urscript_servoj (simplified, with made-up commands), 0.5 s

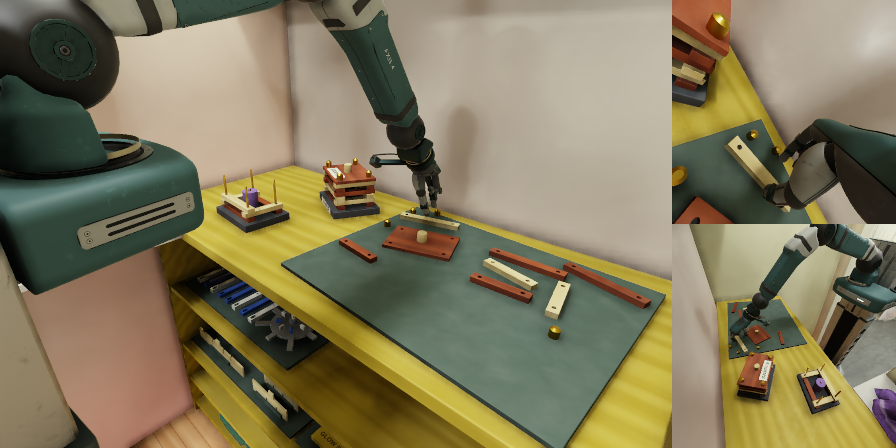R joints 9 66 77 -4 -19, 741 -107 55, 5 -20 -98, 99 10 3, 23, tips 15 21 125, 15 73 126, 6 44 74. Torso joints 756. Base. Camera -106 -461 424, 72 55 -42, 60 -80 -1
servoj([0.1608, 1.1582, 1.3466, -0.0659, -0.3285])
rq_move(194)
set_thumb([0.015, 0.021, 0.125])
set_index([0.015, 0.073, 0.126])
set_middle([0.006, 0.044, 0.074])
set_torso([0.756])
set_base([0.000, 0.000, 0.0000])

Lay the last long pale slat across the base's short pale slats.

servoj([0.1607, 1.2136, 1.3114, -0.0855, -0.3280])
rq_move(215)
set_thumb([0.015, 0.027, 0.125])
set_index([0.015, 0.067, 0.126])
set_base([0.000, 0.000, -0.0004])
